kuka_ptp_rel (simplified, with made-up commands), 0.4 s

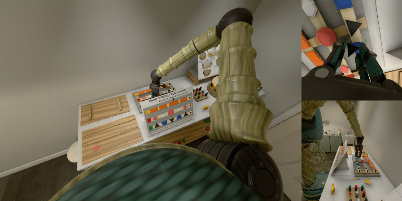R joints 119 43 23 105 -76 -42 -5, 689 -370 94, 0 1 -100, -74 67 1, 32. Torso joints 824. Base. Head -27 50. Camera 119 -36 819, 58 -29 -76, -45 -89 0

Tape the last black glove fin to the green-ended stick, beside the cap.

PTP_REL {A1 4.34, A2 6.49, A3 -6.81, A4 -2.68, A5 3.33, A6 0.33, A7 15.15}
GRIP(31.1)
